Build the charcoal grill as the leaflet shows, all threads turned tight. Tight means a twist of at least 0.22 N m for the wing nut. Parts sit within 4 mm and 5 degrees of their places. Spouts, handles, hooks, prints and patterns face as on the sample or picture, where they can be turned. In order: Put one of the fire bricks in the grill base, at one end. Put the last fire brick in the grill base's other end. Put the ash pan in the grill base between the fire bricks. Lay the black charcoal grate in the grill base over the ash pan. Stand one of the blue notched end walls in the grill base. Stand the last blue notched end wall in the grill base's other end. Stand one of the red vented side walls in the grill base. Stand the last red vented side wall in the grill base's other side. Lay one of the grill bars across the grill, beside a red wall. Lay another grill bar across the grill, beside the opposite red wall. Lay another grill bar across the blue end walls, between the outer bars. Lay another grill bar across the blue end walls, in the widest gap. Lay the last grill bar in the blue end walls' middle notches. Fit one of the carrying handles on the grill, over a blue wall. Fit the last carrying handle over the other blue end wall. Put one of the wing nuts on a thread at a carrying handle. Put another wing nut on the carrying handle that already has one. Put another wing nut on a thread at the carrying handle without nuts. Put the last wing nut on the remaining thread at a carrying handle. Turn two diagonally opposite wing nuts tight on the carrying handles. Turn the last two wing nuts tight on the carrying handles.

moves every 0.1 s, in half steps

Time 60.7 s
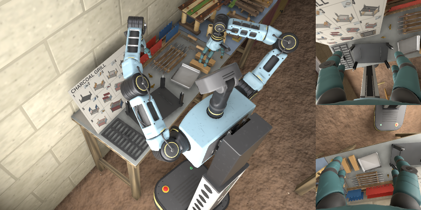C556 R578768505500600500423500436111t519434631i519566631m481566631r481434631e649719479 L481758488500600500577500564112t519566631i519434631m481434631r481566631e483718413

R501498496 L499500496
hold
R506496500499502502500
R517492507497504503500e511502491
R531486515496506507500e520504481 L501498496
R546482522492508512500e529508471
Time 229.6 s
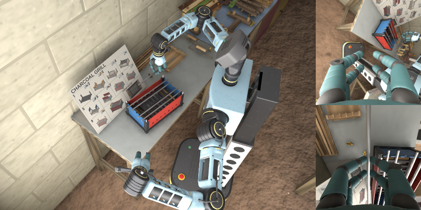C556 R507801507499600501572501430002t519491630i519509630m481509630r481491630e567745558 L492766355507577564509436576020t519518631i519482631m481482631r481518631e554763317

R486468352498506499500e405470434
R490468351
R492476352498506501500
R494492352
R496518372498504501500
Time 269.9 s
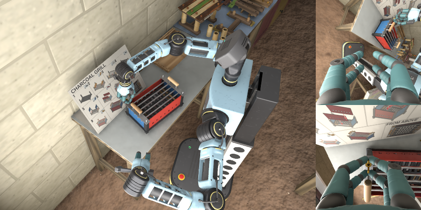C556 R466804460498600499571502571000t518493631i519508630m481507630r481493631e530746505 L492766355507577564509436576020t519518631i519482631m481482631r481518631e555762317

R504512501
R504510501
R504508501
hold
hold
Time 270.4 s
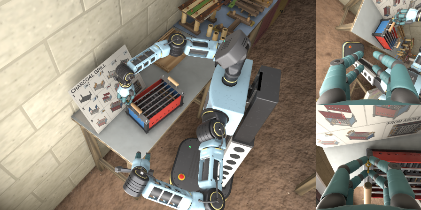C556 R466806459498600499571502571000t518493631i519508630m481506630r481493631e530747505 L492766355507577564509436576020t519518631i519482631m481482631r481518631e555762317

Rt500508496i501488494m501490495r501511494
Rt500507497i501490495m501492496r501509495
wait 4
R503498503500530500500
R503498503500564500500t500508496i501488494m501490495r501512494
R504500501500604500500t500510496i501486493m501488494r501513494
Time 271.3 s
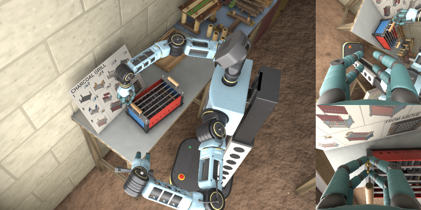C556 R466806459498600499578502562000t519493631i519508630m481506630r481493630e530747505 L492766355507577564509436576020t519518631i519482631m481482631r481518631e555762317

R504500501500622500500t500508497i500489495m500491496r500511495
R504498501500600500500t500503499i500496499m500497499r500504499
R504498501500562500500t500499500i500501500m500501500r500499500
R505500504500530500500t500497500i500504500m500503500r500497500
R505500504t500495500i500505500m500505500r500495500
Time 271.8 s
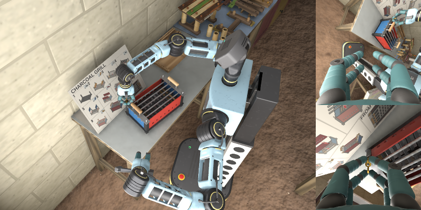C556 R466806459498600500599502511003t519490631i519509630m481508631r481492631e530747504 L492766355507577564509436576020t519518631i519482631m481482631r481518631e555762317

Ri500504500
Ri500501500
Ri500501500m500503500r500498500
R502496499t500499500r500498500
R502486499i500502501m500502500
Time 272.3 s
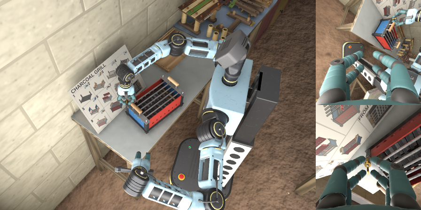C556 R466806459498600500600502509010t519486631i519513630m481513630r481487631e530747504 L492766355507577564509436576020t519518631i519482631m481482631r481518631e554762317

R504470501500498500500m500502501
R509452511498488499500
R517440522496474499500r500499500
R528450540494454498500
R537470553491438495500
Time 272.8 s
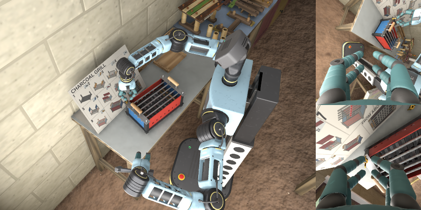C556 R469798463499600498597502524012t519486631i519514631m481515631r481486631e531743508 L492766355507577564509436576020t519518631i519482631m481482631r481518631e555762317

R542492563489426495500
R545504566488420497500
R545510568486418498500
R547514566485418500500
R547514566485418500500
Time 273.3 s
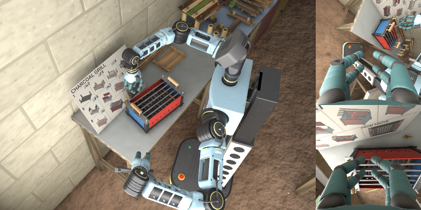C556 R477799475503599490572504569012t519486631i519514631m481515631r481485631e536744525 L492766355507577564509436576020t519518631i519482631m481482631r481518631e555762317

R547514568485418502500
R547516568485418502500
R547516568482418503500
R547516566482418505500
R547516566481418507500
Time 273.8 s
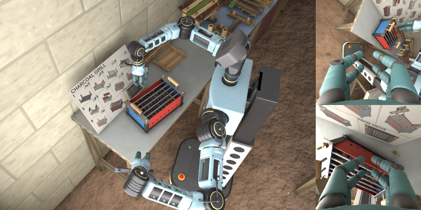C556 R485802487508598483526515596012t519486631i519514631m481515631r481485631e543749539 L492766355507577564509436576020t519518631i519482631m481482631r481518631e555762317

R547514566481418509500
R547514566481418509500
R547514568478418510500
R545516568478418512500
R547522568477420514500e550516542
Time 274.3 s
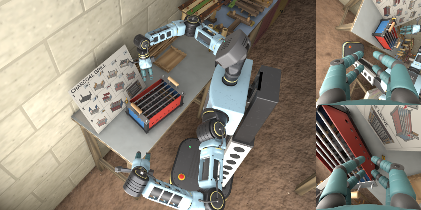C556 R494805500513596475472528592012t519486631i519514631m481515631r481485631e553754549 L492766355507577564509436576020t519518631i519482631m481482631r481518631e555762317

R545532566477422514500
R541560558480430513500
R534590548482442511500
R524608532489460509500
R515608519
